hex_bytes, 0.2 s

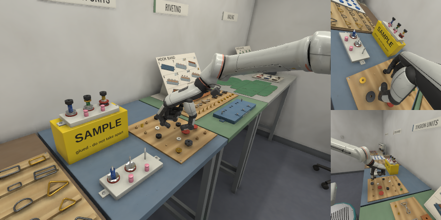R 57 380 637, -2 100 -1, -98 -2 19, 21, tips 24 37 155, 24 96 156, 9 62 105, -14 57 94, -30 56 85. Camera 441, 2 42 91, 100 -5 0

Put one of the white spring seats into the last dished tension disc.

7107678AA8137F276CD83800800800800800800800800800800800800800800800
